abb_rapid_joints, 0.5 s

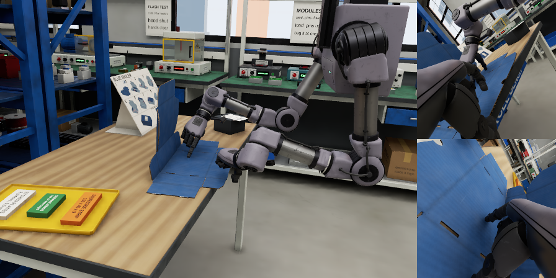R joints 20 -9 90 28 -87 -86, 559 -109 15, 34 0 -94, 8 100 3, 72, tips 14 -13 122, 26 105 125, 5 44 74, -11 40 67, -27 38 59. L joints -16 -2 122 54 -71 -61, 381 83 17, 25 -41 -88, -47 74 -48, 28, tips 16 -16 108, 24 -76 109, 5 -43 75, -11 -40 66, -27 -37 59. Torso joints 444. Base. Camera 284 1220 498, 14 -94 -30, -99 -16 4
T_ROB_R: MoveAbsJ [20.1,-9.0,89.8,28.1,-87.4,-86.0], vmax, fine, tool0;
T_ROB_R: g_MoveTo 72.1;
T_ROB_R: Set_thumb [14.2,-12.8,121.9];
T_ROB_R: Set_index [25.9,105.1,124.5];
T_ROB_R: Set_middle [5.0,43.6,74.2];
T_ROB_R: Set_ring [-11.3,39.9,66.6];
T_ROB_R: Set_little [-27.1,38.0,59.4];
T_ROB_L: MoveAbsJ [-15.8,-2.4,122.4,53.9,-70.9,-60.5], vmax, fine, tool0;
T_ROB_L: g_MoveTo 28.2;
T_ROB_L: Set_thumb [15.7,-16.4,108.1];
T_ROB_L: Set_index [23.6,-76.0,109.3];
T_ROB_L: Set_middle [5.0,-43.2,74.6];
T_ROB_L: Set_ring [-11.3,-39.8,65.8];
T_ROB_L: Set_little [-27.0,-37.3,59.5];
Set_torso [444.3];
Set_base [0.0,0.0,0.0];

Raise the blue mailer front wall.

T_ROB_R: MoveAbsJ [19.6,-9.0,88.5,28.1,-86.3,-86.8], vmax, fine, tool0;
T_ROB_R: g_MoveTo 57.1;
T_ROB_R: Set_thumb [18.7,-8.3,123.4];
T_ROB_R: Set_index [25.6,105.3,124.4];
T_ROB_R: Set_middle [5.0,43.7,74.8];
T_ROB_R: Set_ring [-11.6,39.6,67.2];
T_ROB_R: Set_little [-27.0,38.0,59.4];
T_ROB_L: MoveAbsJ [-13.1,-0.9,116.6,57.0,-67.9,-63.3], vmax, fine, tool0;
T_ROB_L: g_MoveTo 28.3;
T_ROB_L: Set_thumb [15.7,-16.2,108.1];
T_ROB_L: Set_index [23.6,-75.2,109.7];
T_ROB_L: Set_middle [5.0,-43.2,74.7];
T_ROB_L: Set_ring [-11.5,-39.8,65.9];
T_ROB_L: Set_little [-27.2,-37.3,59.3];
Set_torso [443.4];
Set_base [0.1,0.1,0.0];
